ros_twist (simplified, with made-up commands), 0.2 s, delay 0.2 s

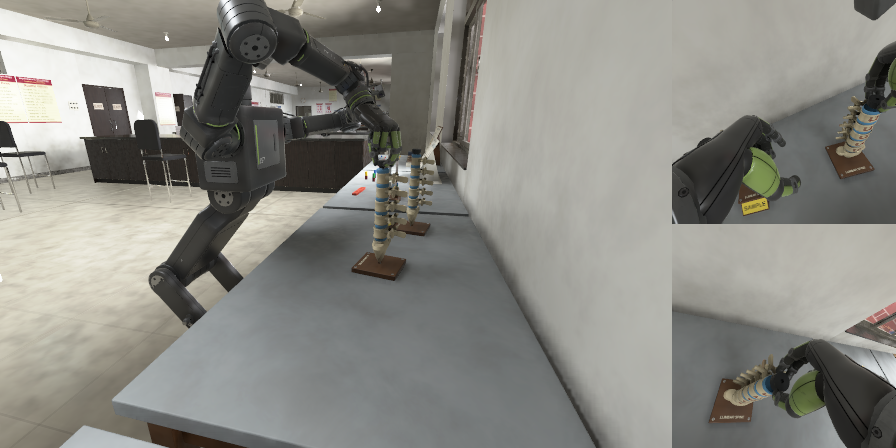R 478 -140 293, 0 1 -100, 84 -54 -1, 21, tips 14 29 124, 24 66 125, 5 64 125, -10 42 56, -22 42 51. L 455 73 291, -3 -41 -91, -100 7 0, 32, tips 15 -14 124, 15 -79 125, 7 -44 74, -10 -40 66, -22 -40 59. Base. Camera 565 -941 391, -24 92 -31, 97 25 -1

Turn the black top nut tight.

right_twist: {linear: {x: 0.000, y: 0.003, z: 0.000}, angular: {x: 0.01, y: -0.01, z: -1.78}}
right_gripper: {position: 0.006}
right_thumb: {thumb_x: 0.000, thumb_y: 0.000, thumb_z: 0.000}
right_index: {index_x: 0.000, index_y: 0.000, index_z: 0.000}
right_middle: {middle_x: 0.000, middle_y: 0.000, middle_z: 0.000}
right_ring: {ring_x: 0.002, ring_y: 0.006, ring_z: -0.006}
right_little: {little_x: 0.000, little_y: 0.000, little_z: 0.000}
left_twist: {linear: {x: 0.001, y: 0.002, z: 0.000}, angular: {x: 0.00, y: 0.00, z: 0.00}}
left_gripper: {position: 0.033}
left_thumb: {thumb_x: 0.000, thumb_y: 0.000, thumb_z: 0.000}
left_index: {index_x: 0.000, index_y: 0.000, index_z: 0.000}
left_middle: {middle_x: 0.000, middle_y: 0.000, middle_z: 0.000}
left_ring: {ring_x: 0.000, ring_y: 0.000, ring_z: 0.000}
left_little: {little_x: 0.000, little_y: 0.000, little_z: 0.000}
cmd_vel: {linear: {x: 0.000, y: 0.000}, angular: {z: 0.00}}
